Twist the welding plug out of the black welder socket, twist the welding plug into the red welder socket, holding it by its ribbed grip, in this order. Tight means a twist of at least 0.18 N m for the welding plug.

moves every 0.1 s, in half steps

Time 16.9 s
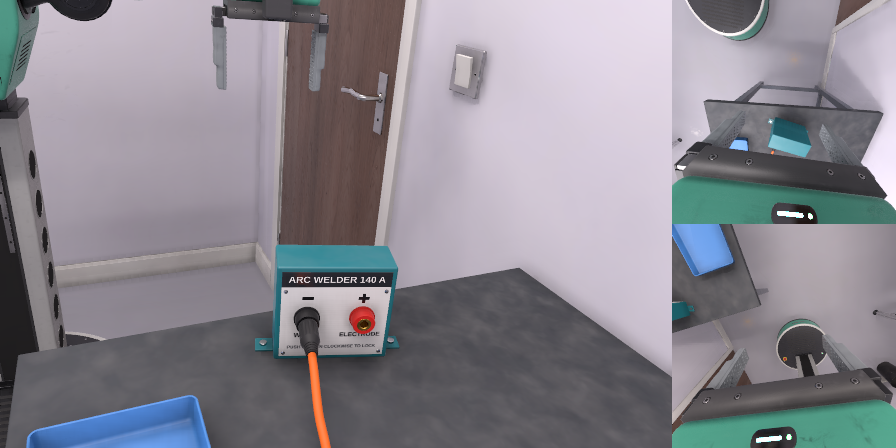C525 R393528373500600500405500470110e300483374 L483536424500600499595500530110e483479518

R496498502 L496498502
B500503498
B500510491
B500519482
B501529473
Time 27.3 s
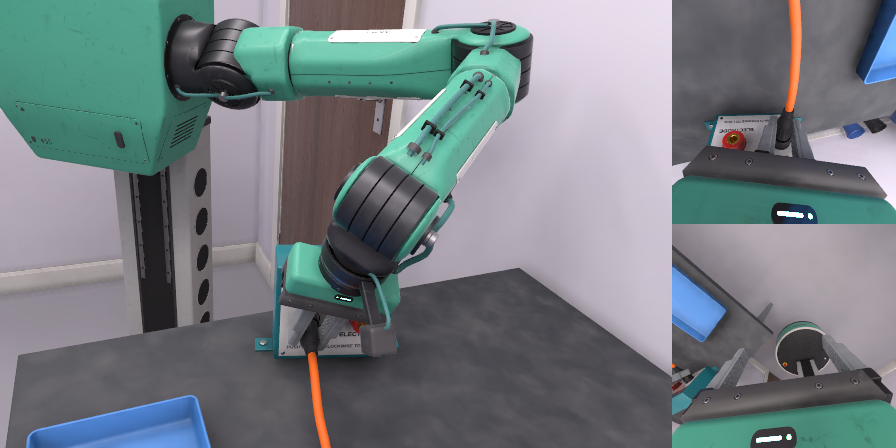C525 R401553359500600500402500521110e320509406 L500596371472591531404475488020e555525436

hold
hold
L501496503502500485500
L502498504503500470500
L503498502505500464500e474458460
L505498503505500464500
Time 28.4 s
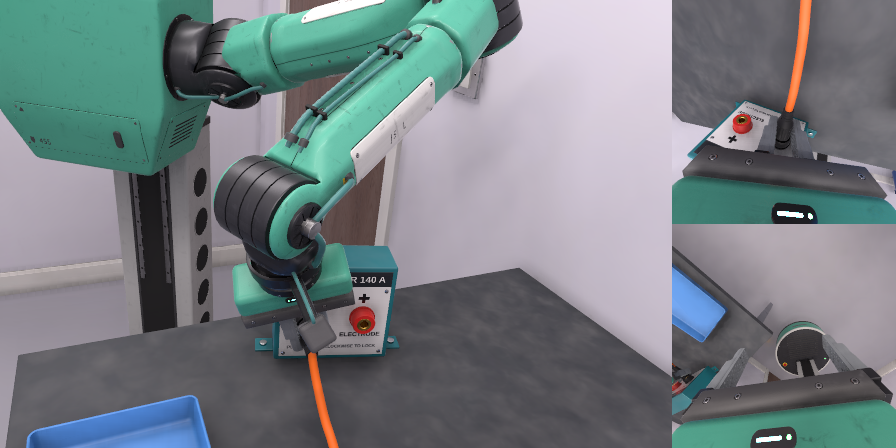C525 R401553359500600500402500521110e321508406 L502596371523590538405529487020e541507419

L507496504505502464500
L507496504505502464500
L507496504505500464500
L507496504505502464500
L507494504505502464500
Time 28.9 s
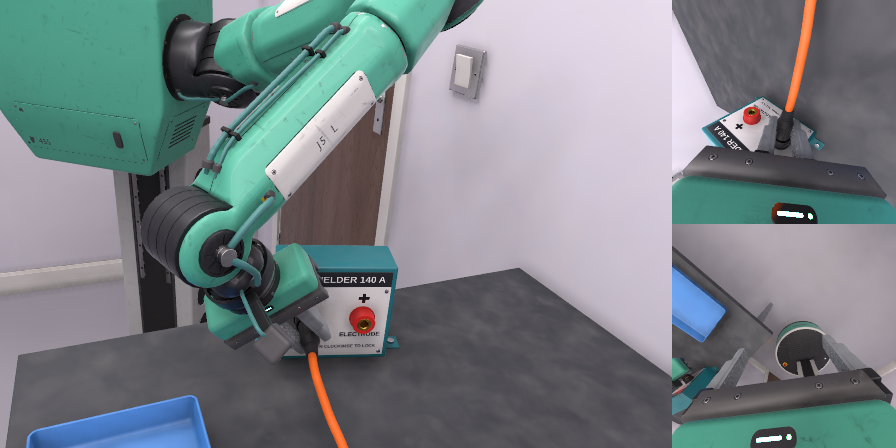C525 R401553359500600500402500521110e321508406 L503595371551575542420560489020e526499406

L507494504505502464500
L507494504506502462500
L507494504506502462500
L507494504505502464500
L507494504502502471500
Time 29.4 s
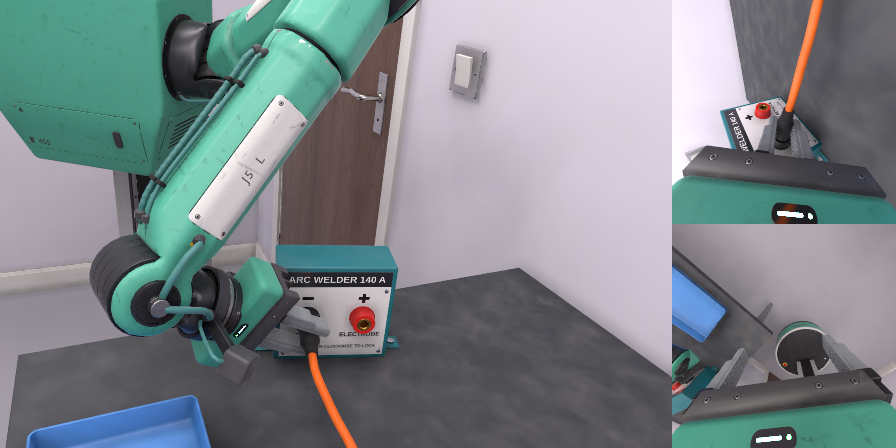C525 R401553359500600500402500521110e321508406 L503594371573553544445583492020e510498394

L507494504502502480500
L507496504502502488500
hold
hold
L504496505500502500515
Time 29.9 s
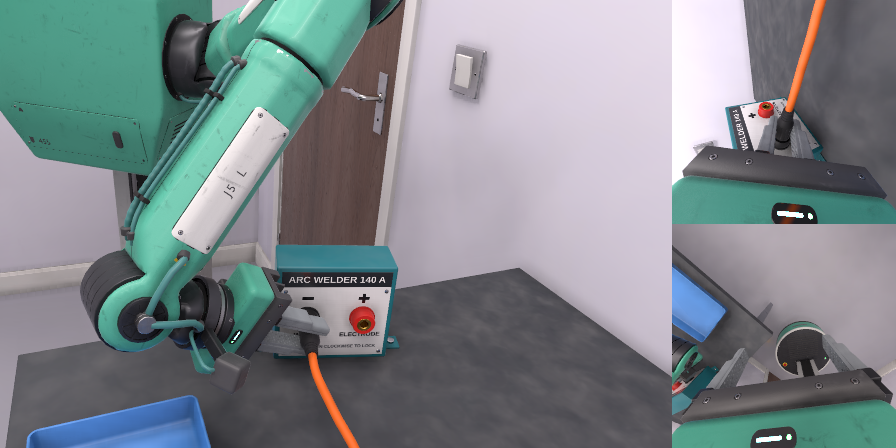C525 R401553359500600500402500521110e321508406 L503594371576547545450587493020e505498391

hold
hold
L499498502
L497498501499500502500
L495500501498500515500
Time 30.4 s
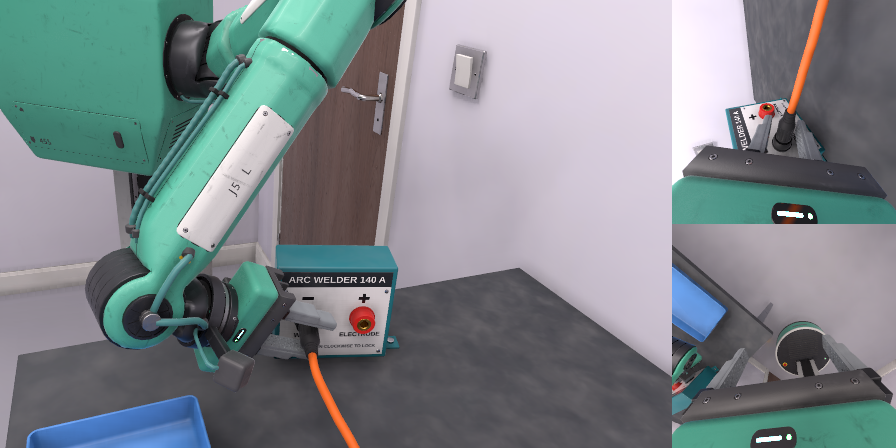C525 R401553359500600500402500521110e321508406 L504594372576548544450586493035e506498392

L492500502496500528500
L494500503495500534500
L496502502495500536500
L496502502495500536500
L495500501495500536500
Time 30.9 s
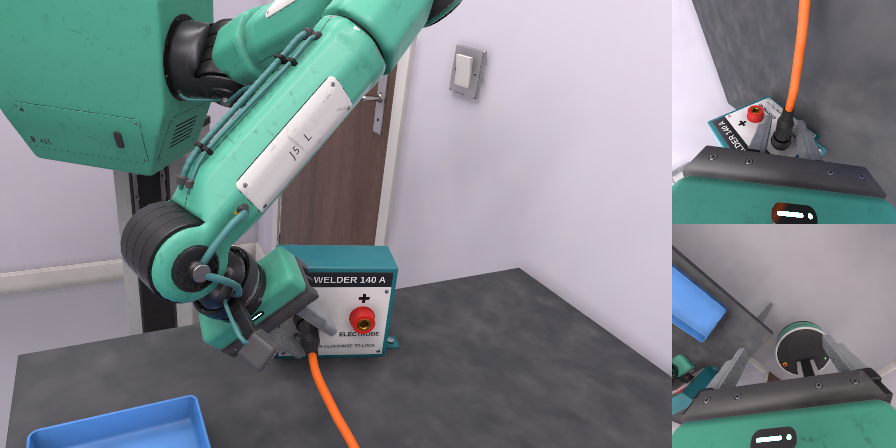C525 R401553359500600500402500521110e321508406 L503595372558570542426567491035e520498402

L495500501495500536500
L496498502495498536500
L496498502495498534500
L496500502495500534500
L495500501496500535500
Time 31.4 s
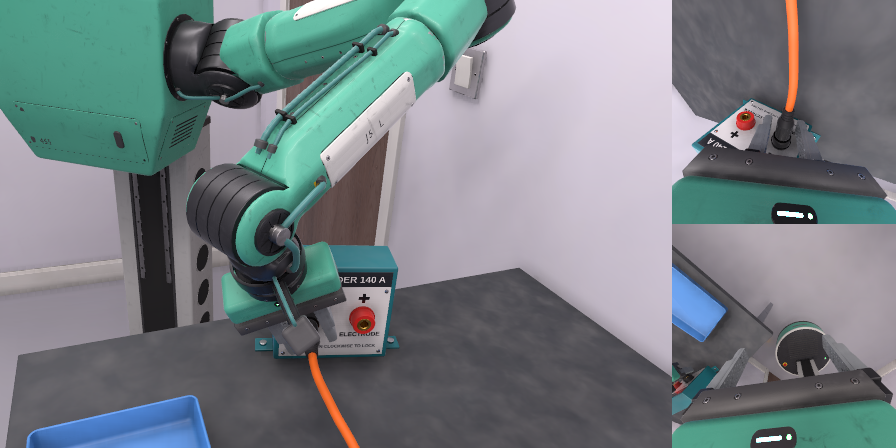C525 R401553359500600500402500521110e320508406 L502596371531587538408537488035e536503415

L495498501495500536500
L495498501494500535500
L496498502494500535500
L496498502496500535500
L496496500496500535500
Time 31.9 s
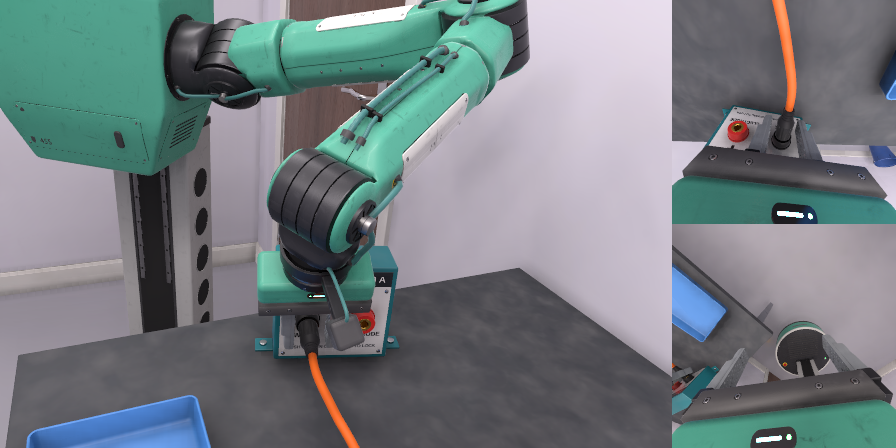C525 R401553359500600500402500521110e320508406 L501596371496594534401500487035e549514427

L495498501495498536500
L496498502496498535500
L496496502495500529500
L495496501496500523500
L496496502499500513500
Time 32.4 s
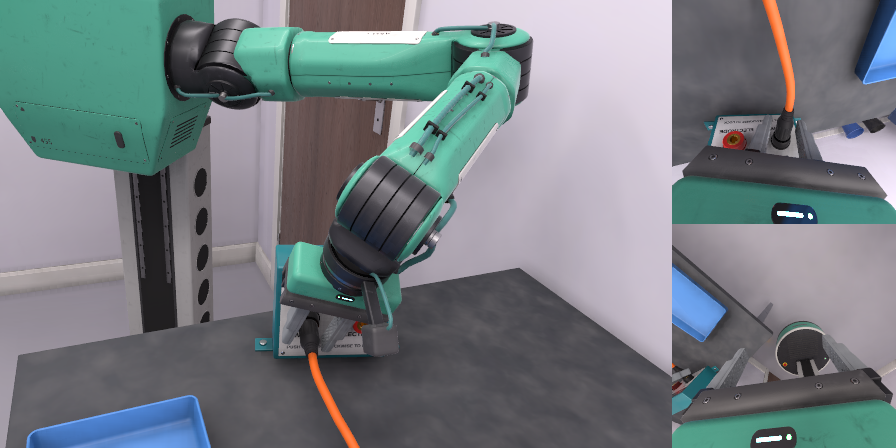C525 R401553359500600500402500521110e320509406 L500596371470590531405473487035e555525437

L498498503499500506500
L498498503499500502500
hold
L499498502500500500465
hold
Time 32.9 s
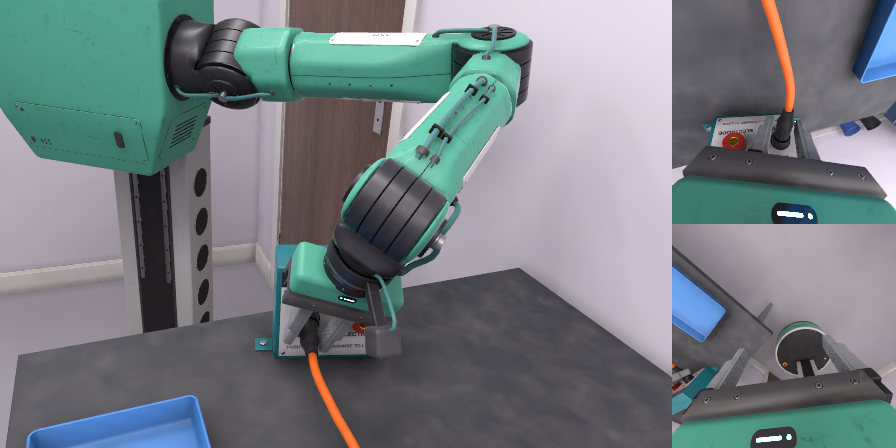C525 R401553359500600500402500521110e320509406 L500596371468590530405471488022e556526437

hold
hold
L500498504500500496500
L500498504503500483500
L502498504503500470500
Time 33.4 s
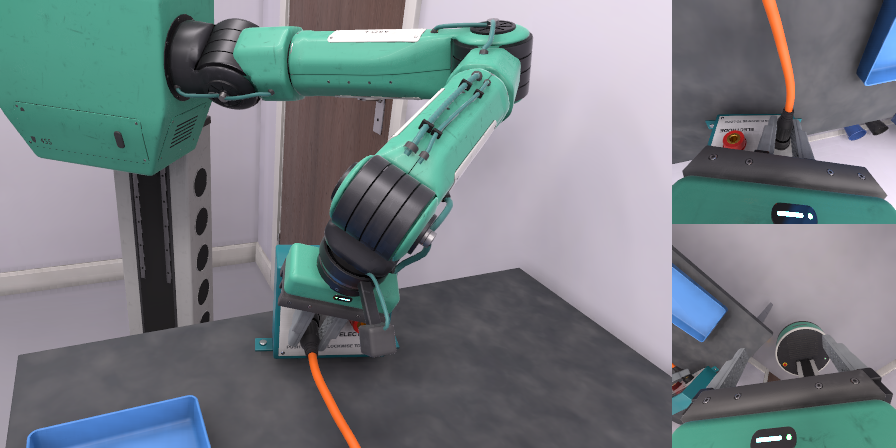C525 R401553359500600500402500521110e320509406 L501596371476592531403479487021e555524436

L502498504505500464500
L502498504506500462500
L502498504505500464500
L502498504505500464500
L502498504505500464500
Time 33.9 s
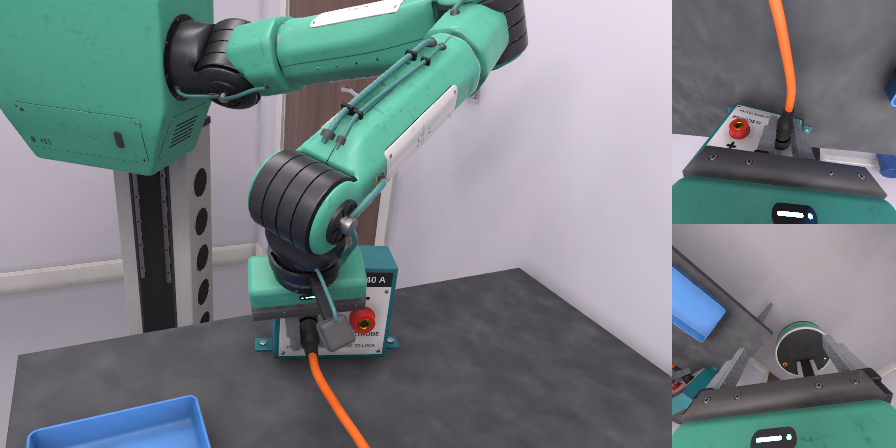C525 R401553359500600500402500521110e320508406 L502596371510593536402515487021e546511424

L502498504505500464500
L502498504505500464500
L502498504506502462500
L502498504505502464500
L502498504505500464500
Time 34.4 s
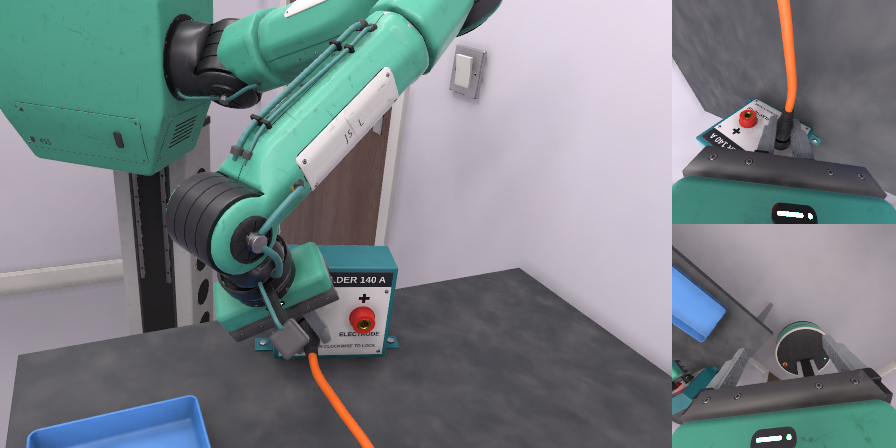C525 R401553359500600500402500521110e321508406 L502595371541582540414549488021e532500411

L502496504505500464500
L502496504505502464500
L502496504505502464500
L502496504505502464500
L502496504505502464500
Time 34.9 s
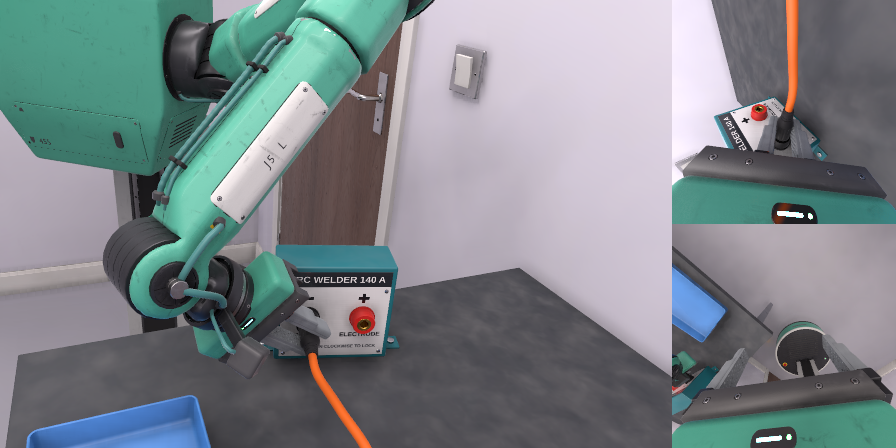C525 R401553359500600500402500521110e321508406 L503594371567561543436576491021e514497398

L501494503505502464500
L501496503505502471500
L501496503504502481500
L500496500501502489500
hold
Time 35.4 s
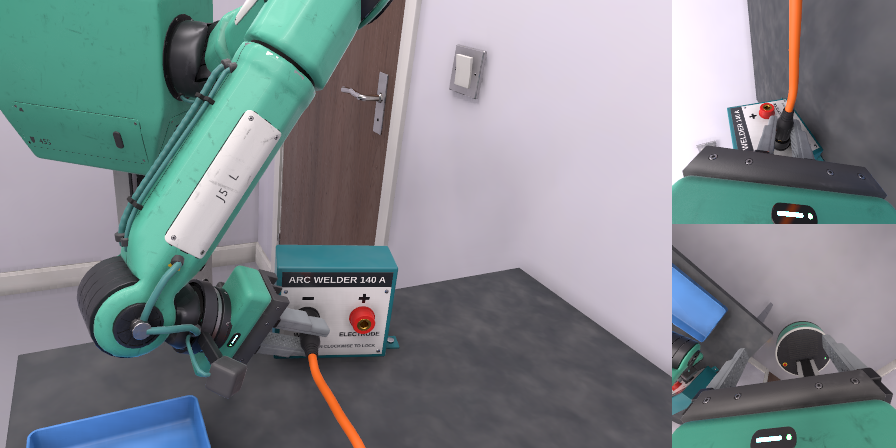C525 R401553359500600500402500521110e321508406 L504594371578545545453588494021e502498390

L499496497
L500498496
hold
hold
hold
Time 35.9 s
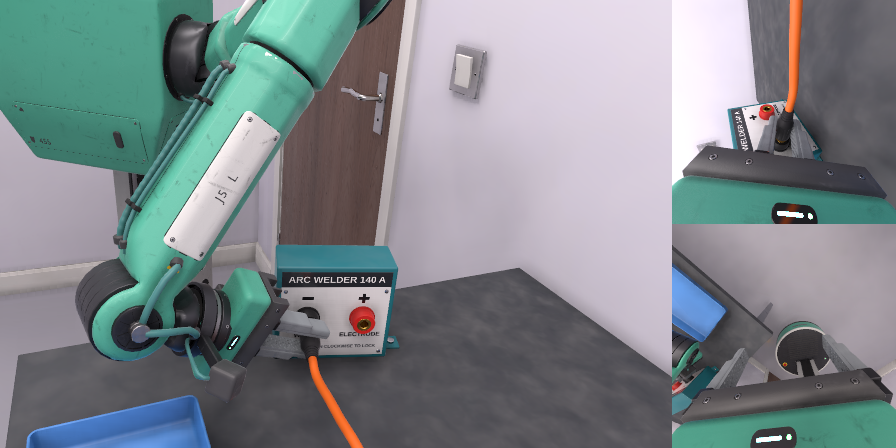C525 R401553359500600500402500521110e321508406 L504594370578544545453588494021e502499390

L499498493498500503500
L502498485498500508500
L511498485499500506500
L520498489
L537498496
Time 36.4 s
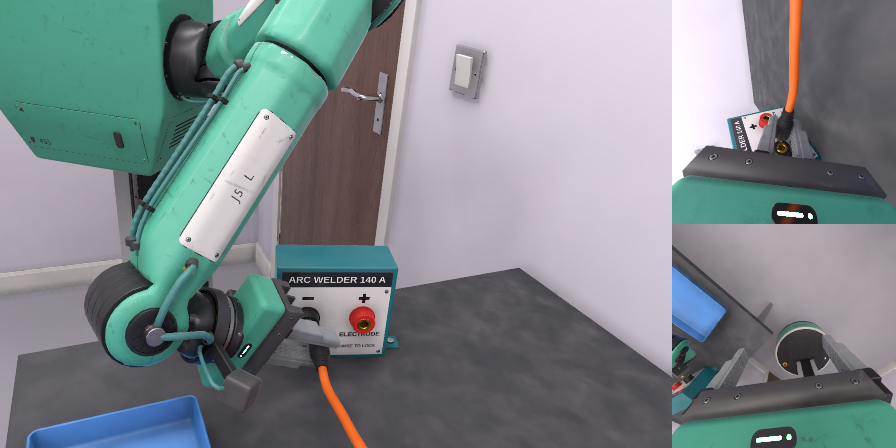C525 R401553359500600500402500521110e321508406 L507594366576548545449586494021e504499391

L552496502
L553496507
L547496511
L533496514
L517496514
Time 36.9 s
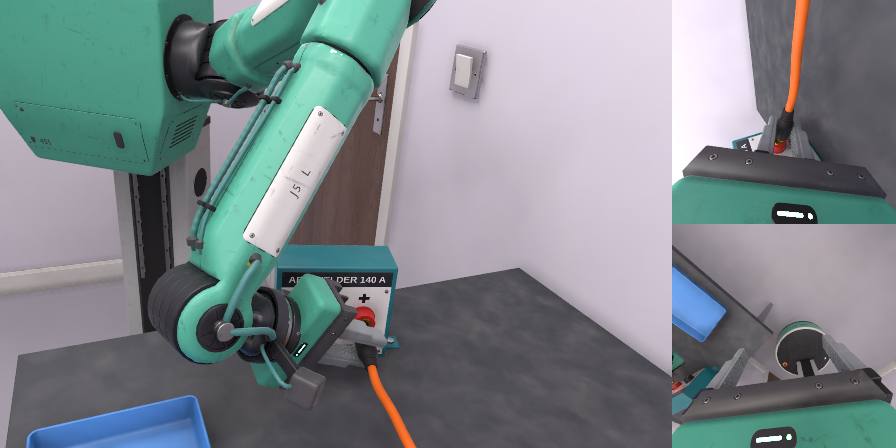C525 R401553359500600500402500521110e320508406 L520594368576548545449586494021e512499395

L506496513
L502496508
hold
hold
hold
L497498505
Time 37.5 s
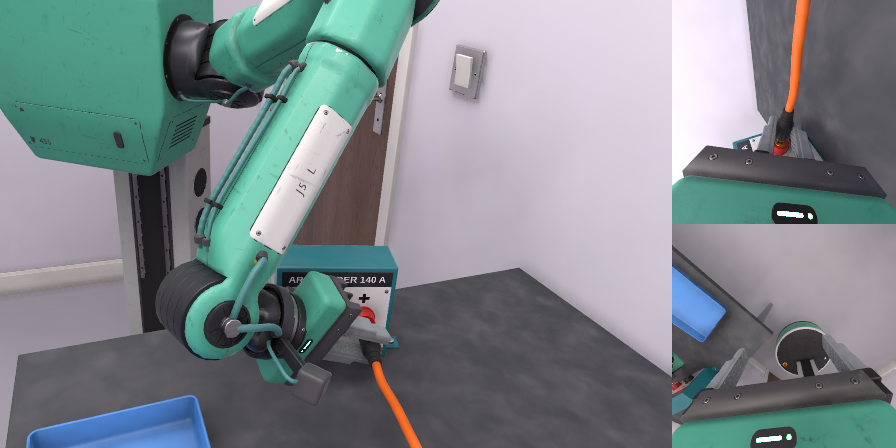C525 R401553359500600500402500521110e320508406 L520594369576548545450586494021e514498396

L496498507
L496498507
L496496507
L498496508
L498498508
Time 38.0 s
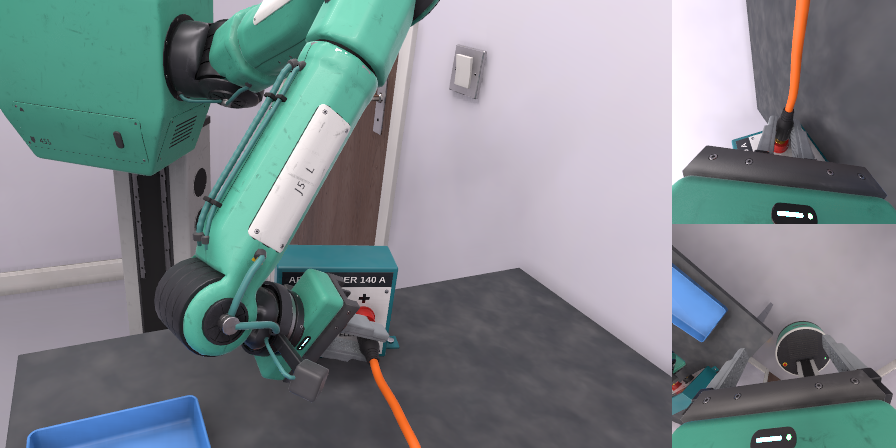C525 R401553359500600500402500521110e320508406 L520594371576548545450586494021e514498397

L499498511
L498498512
L497498514
hold
hold
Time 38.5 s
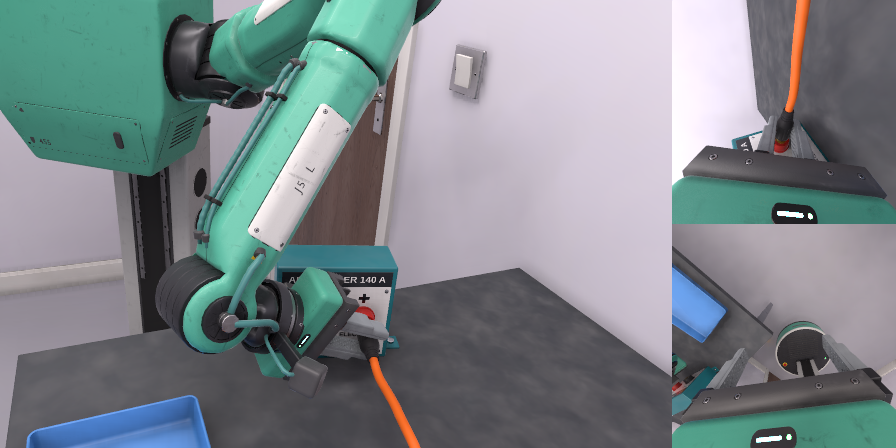C525 R401554359500600500402500521110e320508406 L520594372576547544450586494021e514498397

L500498504
L502500501
hold
hold
hold
L499498506
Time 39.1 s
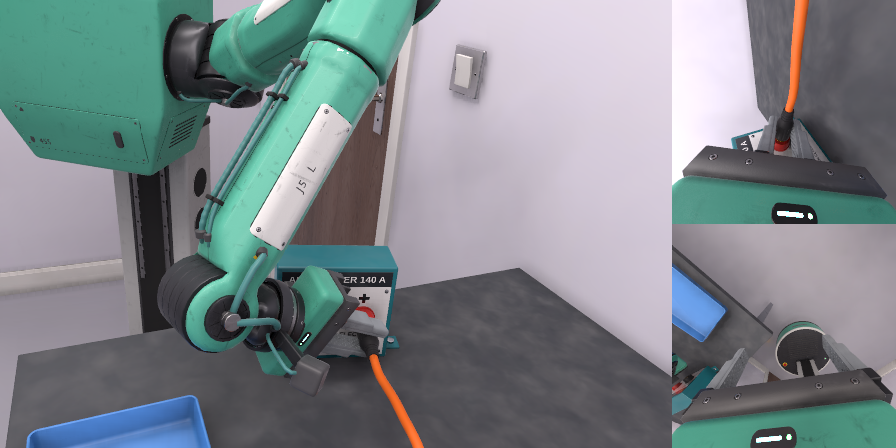C525 R401553359500600500402500521110e321508406 L520594372576547545450586494021e514498397

L497498510
L498498512
L497498510498500503500
L497500510497500517500
L496502507496500532500
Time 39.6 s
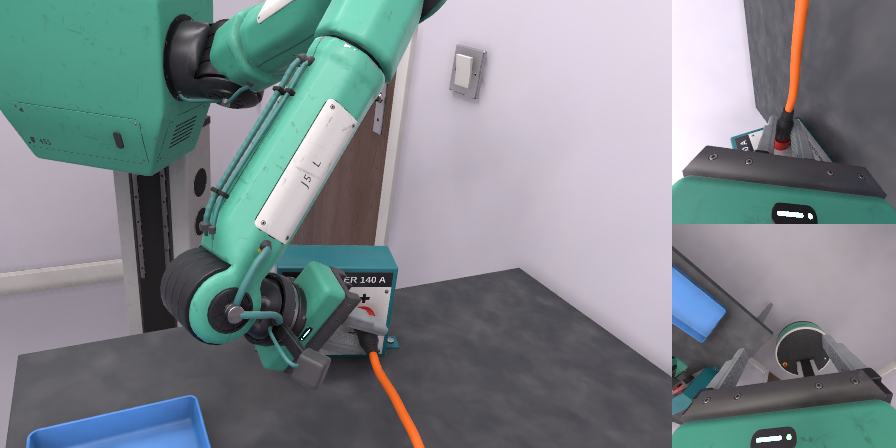C525 R401554359500600500402500521110e320508406 L520594373573552544445583493021e518497400

L496502507494500538500
L496502507494500538500
L496502507495500536500
L496502507494500538500
L494502506494500538500
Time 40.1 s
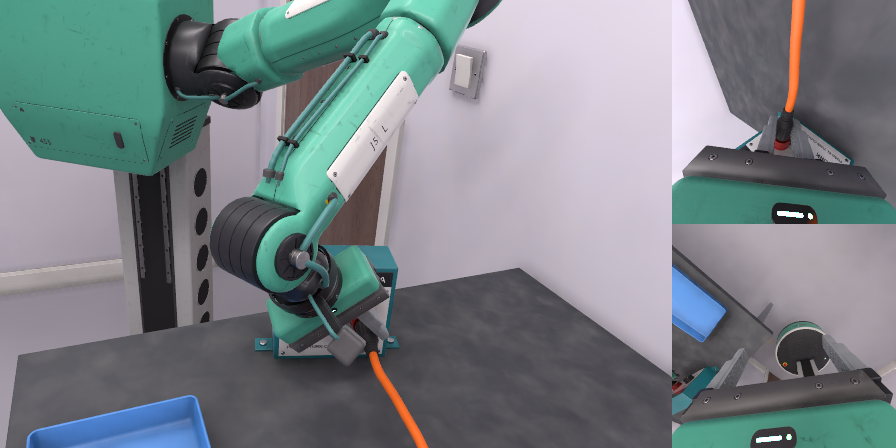C525 R401553359500600500402500521110e320508406 L519595373553574541422562490021e534499414

L494502506494500538500
L494502506494500538500
L494500506494500538500
L494500506494500538500
L494500506494500538500
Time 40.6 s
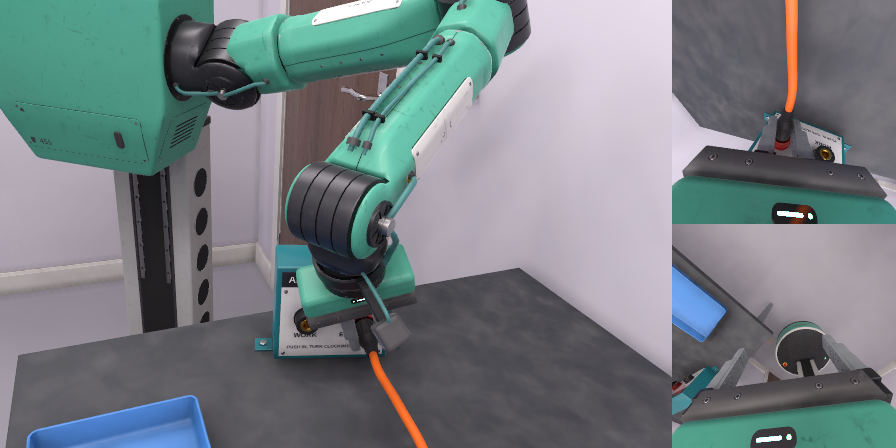C525 R401553359500600500402500521110e320508406 L518596373520591537404526488021e548509429

L495500504494500538500
L495500504495500536500
L495498504495500536500
L494498503496500539500
L494498503496500539500
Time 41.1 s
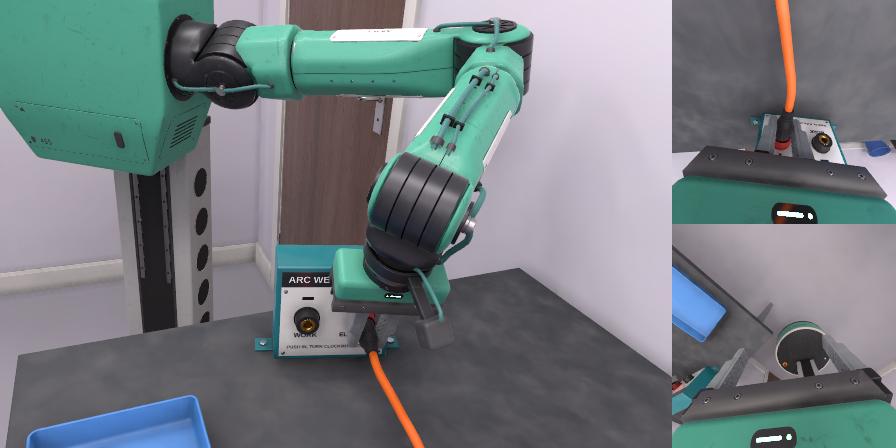C525 R401553359500600500402500521110e320509406 L517596373486594532401490487021e557526441

L495496504495500536500
L496496502497500530500
L496496502497500521500
L498496503499500511500
hold
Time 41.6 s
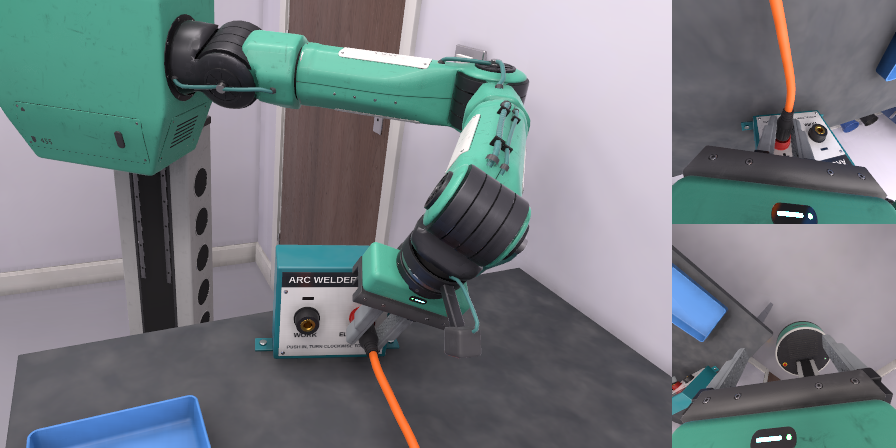C525 R401553359500600500402500521110e320509406 L516596373464588530407466488021e560539447

hold
hold
L498498503500500500515
hold
hold
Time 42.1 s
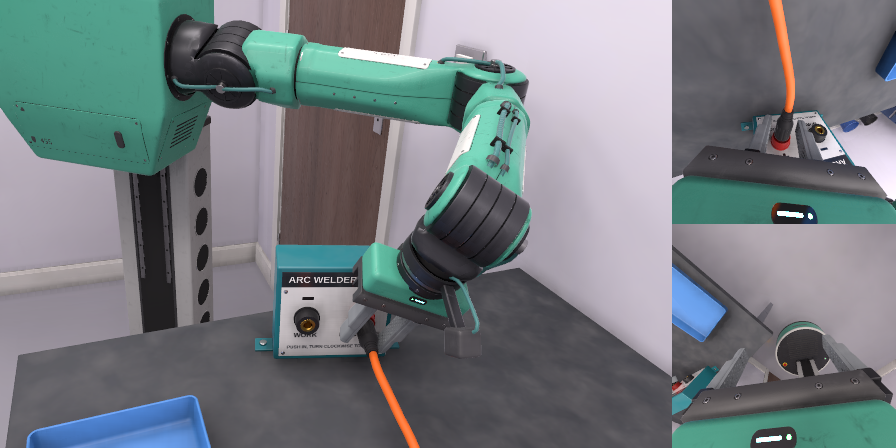C525 R401553359500600500402500521110e320509406 L516596373464588530407466488036e559539447

hold
L500496504501500498500
L501498505503500483500
L502498504503500470500
L502498504505500464500
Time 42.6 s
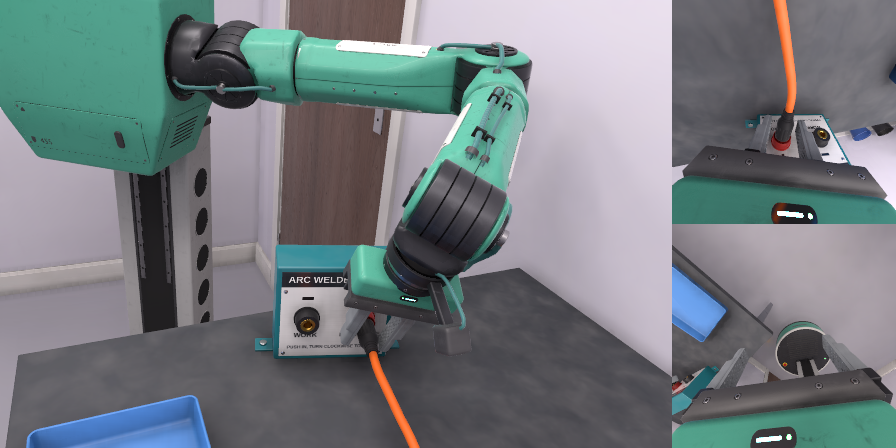C525 R401553359500600500402500521110e320509406 L517596373477592532403481487036e559532444

L501498505505500464500
L502498504505500464500
L502496504503500463500
L502496504504500461500
L502498504506500462500
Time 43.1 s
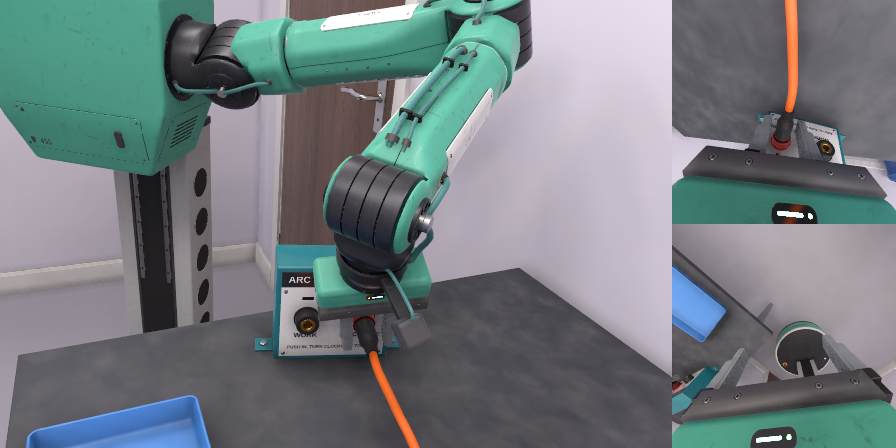C525 R401553359500600500402500521110e320509406 L518596373511593536402517487036e552514433

L502496504505500464500
L502496504505500464500
L502496504505500464500
L501496503505500464500
L501494503505502464500
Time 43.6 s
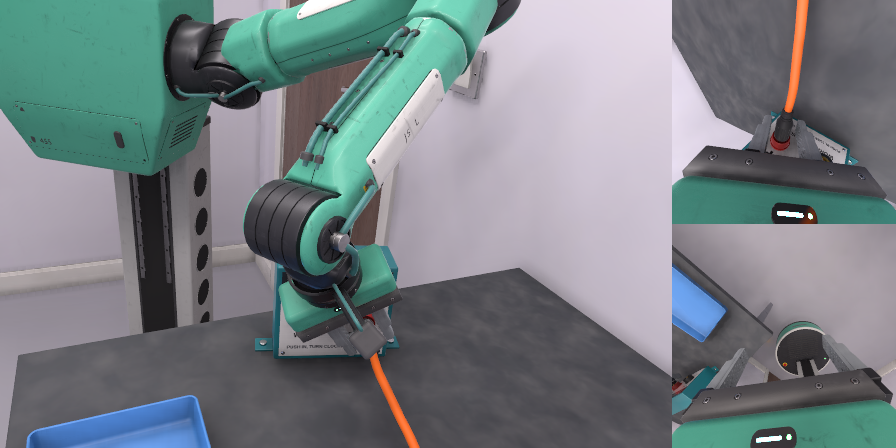C525 R401553359500600500402500521110e320508406 L519596374542581540414550489036e539501419

L502494504505502464500
L502494504505500464500
L501494503505500464500
L501494503503500463500
L501494503505500464500
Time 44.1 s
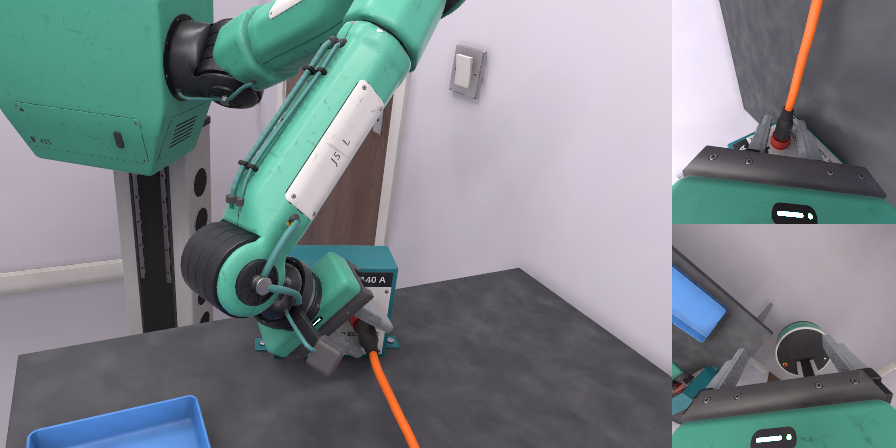C525 R401553359500600500402500521110e321508406 L519595374566562543435575491036e523496405

L501494503503500470500
L501496503502500476500
L501496503502500485500
L499496502501500494500
hold
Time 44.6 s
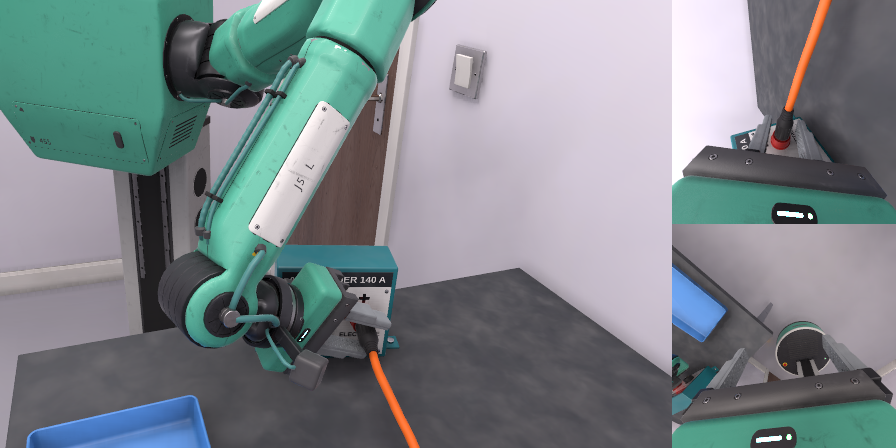C525 R401553359500600500402500521110e321508406 L520594374576547545450586494036e514497397

hold
L499498502500500500480
hold
hold
L498498503
L498498503499500502500
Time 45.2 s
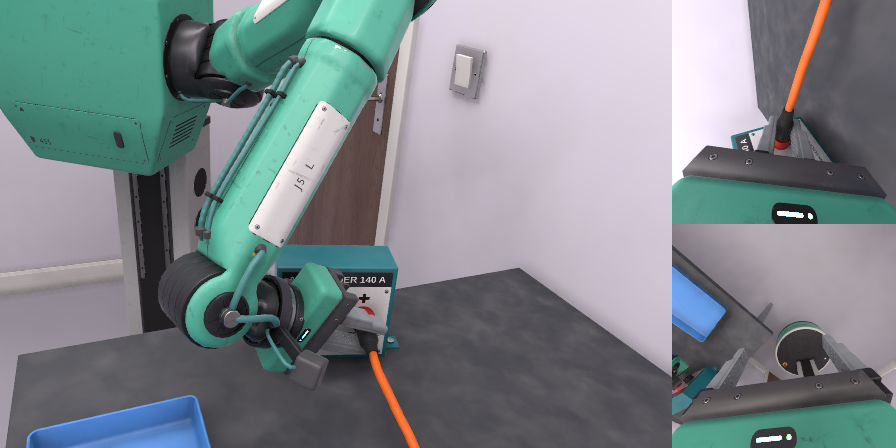C525 R401553359500600500402500521110e321508406 L520594374576547545450586494021e514497397

L498500503497500517492
L496502502496500532500
L496502502494500538500
L496502502494500538500
L496502502495500536500
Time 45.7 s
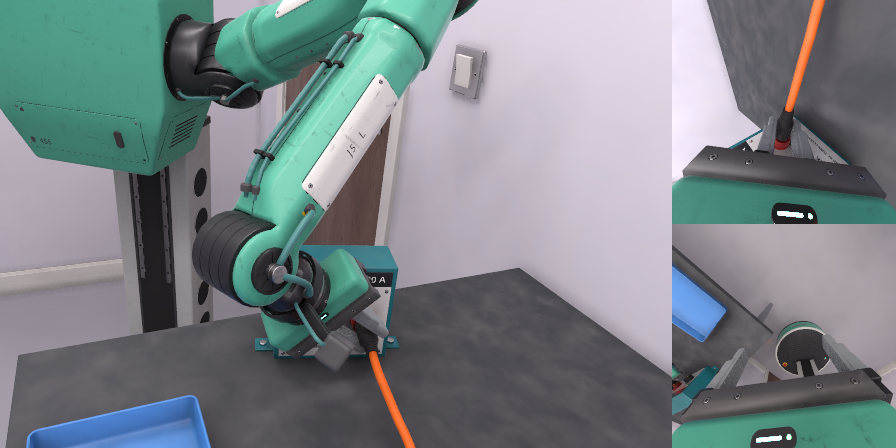C525 R401553359500600500402500521110e321508406 L519595374558569542427567491021e527497408

L496502502495500536500
L496502502494500538500
L496502502494500538500
L496500502494500538500
L495500501494500538500
